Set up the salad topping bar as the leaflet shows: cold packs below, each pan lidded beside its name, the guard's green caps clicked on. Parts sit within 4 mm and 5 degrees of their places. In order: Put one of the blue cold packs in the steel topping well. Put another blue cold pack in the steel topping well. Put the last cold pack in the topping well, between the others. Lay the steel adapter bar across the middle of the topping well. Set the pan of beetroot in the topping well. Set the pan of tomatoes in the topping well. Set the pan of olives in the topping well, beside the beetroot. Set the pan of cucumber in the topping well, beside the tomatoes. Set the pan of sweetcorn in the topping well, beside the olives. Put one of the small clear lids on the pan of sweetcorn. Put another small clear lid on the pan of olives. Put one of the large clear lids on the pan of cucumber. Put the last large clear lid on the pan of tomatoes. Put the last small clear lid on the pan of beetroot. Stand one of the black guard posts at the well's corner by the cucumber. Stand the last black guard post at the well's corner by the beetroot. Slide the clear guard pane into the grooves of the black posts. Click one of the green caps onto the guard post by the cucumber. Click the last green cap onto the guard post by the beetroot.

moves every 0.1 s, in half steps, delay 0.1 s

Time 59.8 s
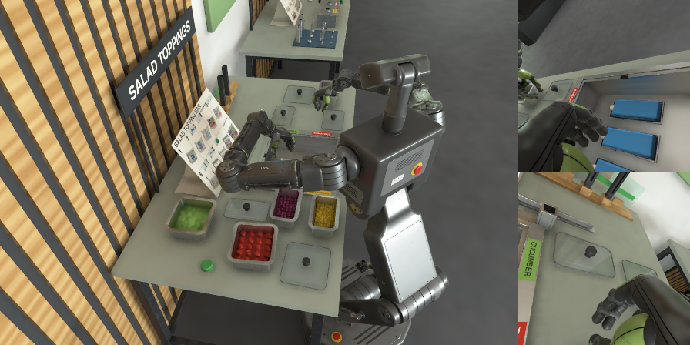C543 R562769646500600500426500567013t515534624i523561625m506562625r490540565l478539559e650721597 L511759559499600501415499447064t515493624i521414625m504414625r487414621l473412609e466716479

L463466460500462500500e489470437
L463466458498464499500
L463468458498464499500
L463468458500464500500
L463468458500464500500
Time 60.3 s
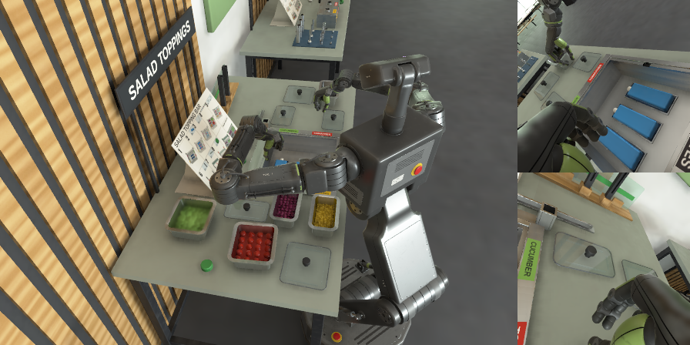C543 R562769646500600500426500567015t515532625i523561626m506562625r490540566l478539559e650721597 L501751549499600500439499421064t515493624i521414625m504414625r487414621l473412609e464709460

L463468458500462500500
L465468459500462500500
L465470461500464500500
L467472461498464499500
L467472461498462499500
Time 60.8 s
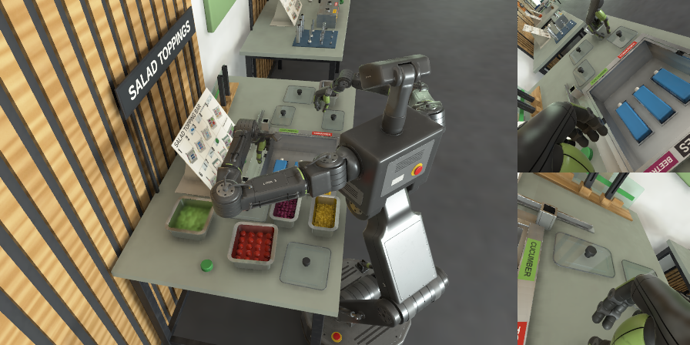C543 R562769646500600501426500567015t515532625i523561626m506562625r490540566l478539559e650721597 L492744539500600500467500406064t515493624i521414625m504414625r487414621l473412609e466704443

L467472461500462500500
L468472462500464500500
L470474465500464500500
L471474467500464500500
L473474468499464502500
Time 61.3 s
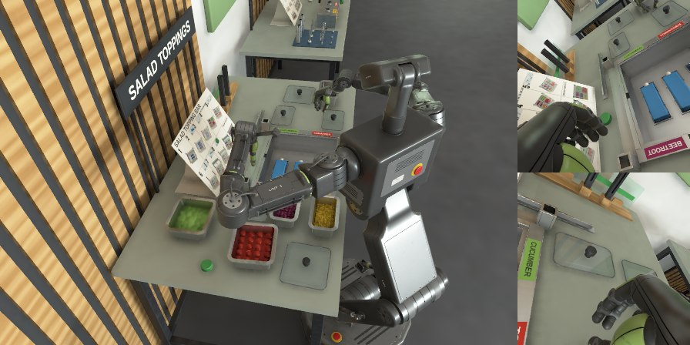C543 R562769646500600501426500567015t515532625i523561626m506562625r490540566l478539559e650721597 L482736528501600500505500400064t515493624i521414625m504414625r487414621l473412609e471701430

L475476468499464502500
L478478471500466500500
L480482477500470500500
L487484483500478500500
L491488489500486500500
